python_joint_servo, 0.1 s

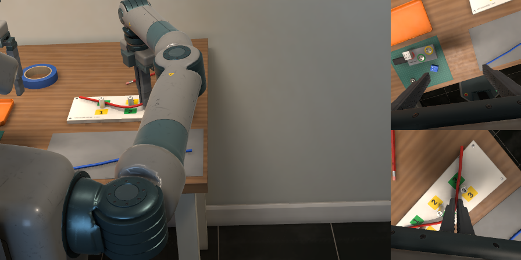R joints 93 3 -94 40 -86 89 -99, 798 -46 890, 2 0 -100, -69 -72 -2, 6. L joints 114 46 -94 107 -70 98 -118, 551 246 1055, 0 0 -100, 0 -100 0, 128. Torso joints 611. Camera -648 -520 1808, 81 19 -56, 19 -98 -5
right.servo_j([1.629, 0.044, -1.639, 0.693, -1.495, 1.549, -1.727])
right.gripper.move(0.006)
left.servo_j([1.996, 0.799, -1.633, 1.871, -1.217, 1.713, -2.053])
left.gripper.move(0.128)
torso.move(0.611)

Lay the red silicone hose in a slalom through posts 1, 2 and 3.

right.servo_j([1.609, 0.052, -1.643, 0.709, -1.493, 1.551, -1.737])
right.gripper.move(0.000)
